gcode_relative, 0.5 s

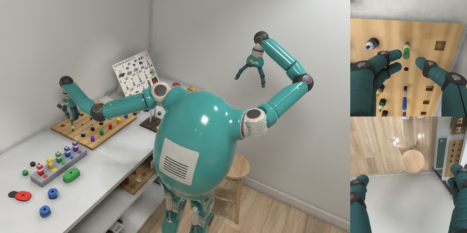R 361 -89 1233, 0 0 -100, 0 100 0, 126, tips 0 -75 146, 12 74 147, -12 74 147. L -150 761 890, 1 -1 -100, -2 100 -1, 22, tips 0 20 146, 12 -18 147, -12 -19 146. Base. Camera -1104 -435 1896, 74 39 -55, 52 -85 9

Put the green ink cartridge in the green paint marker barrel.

T2 G91 G1 X-1.5 Y-1.2 Z-15.3 A0.0 B0.0 C0.0 S15.9
T2 M100 (thumb) 0.0 -1.9 0.0
T2 M100 (index) 0.0 0.9 0.0
T2 M100 (middle) 0.0 1.5 0.0
